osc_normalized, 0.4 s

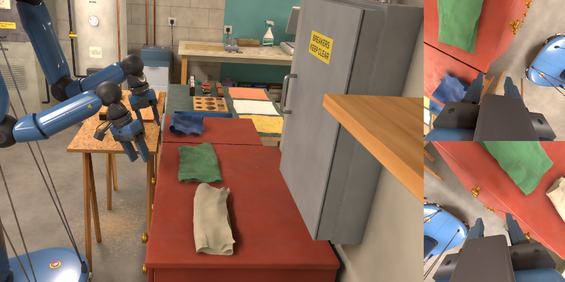R 509 -154 981, 39 1 -92, 74 -60 31, 51. L 522 66 1008, 27 0 -96, -94 -21 -26, 48. Base. Camera 642 -1262 1530, 8 91 -40, 100 -6 6

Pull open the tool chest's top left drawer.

[-0.051, 0.167, -0.124, 0.170, -0.093, -0.374, -0.15, -0.002, 0.121, -0.003, -0.016, 0.004, 0.049, -0.10, 0.000, 0.000, 0.000]
